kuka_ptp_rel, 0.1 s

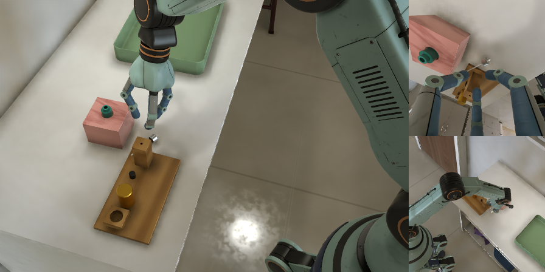R joints 6 32 90 22 54 142, 510 18 90, -4 29 -96, -95 -31 -5, 35, tips 0 -25 146, 22 13 146, -22 13 147. Torso joints 217. Base. Camera 120 394 733, 32 -51 -80, -81 -59 5

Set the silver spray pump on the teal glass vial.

PTP_REL {A1 0.05, A2 0.20, A3 0.41, A4 0.05, A5 -0.46, A6 4.08}
